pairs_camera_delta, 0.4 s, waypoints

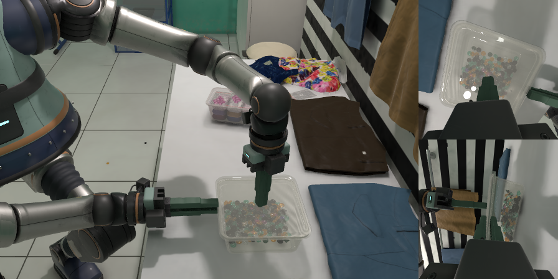R 7 138 829, 100 -2 4, 0 82 58, 7. L 107 123 822, 0 82 57, -90 25 -35, 0. Camera 656, 0 -82 -57

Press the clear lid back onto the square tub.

R: position x=+0 y=+1 z=+0 rotation rx=-0.4 ry=-0.1 rz=+0.1 grip=-3 | L: position x=+0 y=+5 z=+4 rotation rx=+0.0 ry=+0.0 rz=+0.0
